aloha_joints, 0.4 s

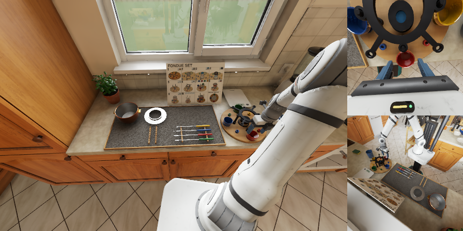R joints 32 27 114 1 39 -42, 470 -252 83, 1 0 -100, 17 -99 0, 69. Torso joints 558. Base. Camera 2 160 687, 65 9 -75, 13 -99 0
[0.555, 0.469, 1.982, 0.013, 0.685, -0.735, 0.62, 0.558, 0.000, 0.000, 0.000]

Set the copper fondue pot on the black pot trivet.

[0.434, 0.325, 2.030, 0.009, 0.777, -0.541, 0.28, 0.558, 0.000, 0.000, 0.000]
